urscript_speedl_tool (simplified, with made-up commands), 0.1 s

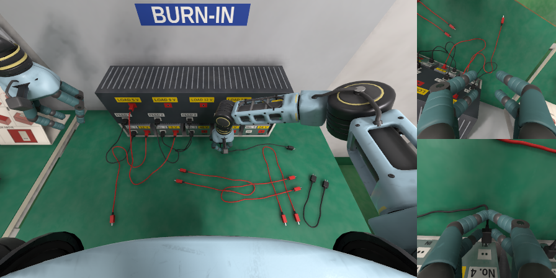R 56 599 359, 0 100 7, -100 0 -6, 0, tips 19 -2 129, 19 6 131, -19 14 130, -19 -13 130. L -349 302 264, 0 100 0, -91 0 -42, 29, tips 19 23 131, 19 -23 131, -19 -22 131, -19 23 131. Base. Head 0 57. Camera 650, 0 84 55, 100 0 0

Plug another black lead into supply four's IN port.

right: speedl(in_tool([0.000, 0.000, 0.000, 0.00, 0.00, 0.00]), a=5)
right: rq_move(255)
right: set_thumb([0.000, 0.000, 0.000])
right: set_index([0.000, 0.000, 0.000])
right: set_middle([0.000, 0.000, 0.000])
right: set_ring([0.000, 0.000, 0.000])
left: speedl(in_tool([0.000, 0.000, 0.000, 0.00, 0.00, 0.00]), a=5)
left: rq_move(189)
left: set_thumb([0.000, 0.000, 0.000])
left: set_index([0.000, 0.000, 0.000])
left: set_middle([0.000, 0.000, 0.000])
left: set_ring([0.000, 0.000, 0.000])
set_base([0.000, 0.000, 0.00])
set_head([0.00, 0.00])
